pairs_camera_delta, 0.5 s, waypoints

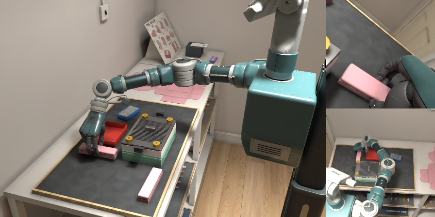R -244 149 1173, -1 88 48, -29 45 -84, 31, tips 15 24 124, 24 70 125, 7 70 125, -10 42 56, -22 42 50. Base. Camera 743, 2 -88 -48

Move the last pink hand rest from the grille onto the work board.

position x=+0 y=+11 z=+6 rotation rx=+0.2 ry=-0.5 rz=-0.2 grip=-14 thumb thumb_x=+2 thumb_y=+21 thumb_z=-6 index index_x=-1 index_y=-12 index_z=-3 middle middle_x=-1 middle_y=-11 middle_z=-4 ring ring_x=+0 ring_y=+0 ring_z=+0 little little_x=+0 little_y=+0 little_z=+0 | base forward=+0 left=-1 turn_left=+0.0
